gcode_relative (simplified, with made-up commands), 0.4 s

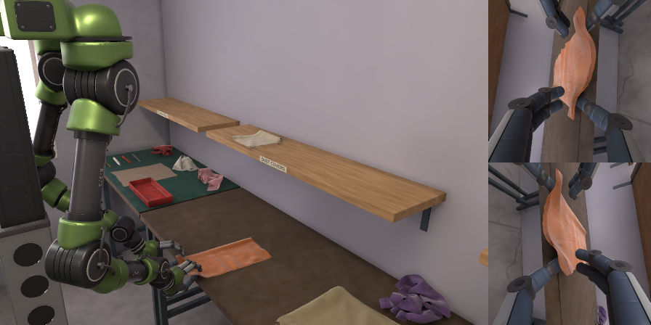R 356 -52 804, 88 39 -29, 31 0 95, 15, tips 0 -15 146, 12 17 146, -12 16 146. L 354 68 804, 87 -39 -29, -31 0 -95, 15, tips 0 16 145, 12 -16 147, -12 -17 147. Base. Camera -129 -1086 1607, 52 79 -33, 83 -55 0

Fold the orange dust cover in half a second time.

T1 G91 G1 X0.0 Y0.0 Z-0.8 A0.0 B0.0 C0.0 S0.8
T1 M100 (thumb) 0.0 6.1 0.2
T1 M100 (index) 0.0 -4.6 0.1
T1 M100 (middle) 0.0 -5.8 0.1
T2 G91 G1 X-0.1 Y0.0 Z-1.1 A0.0 B0.0 C0.0 S0.4
T2 M100 (thumb) 0.0 -6.3 0.1
T2 M100 (index) 0.0 5.8 0.2
T2 M100 (middle) 0.0 5.9 0.2
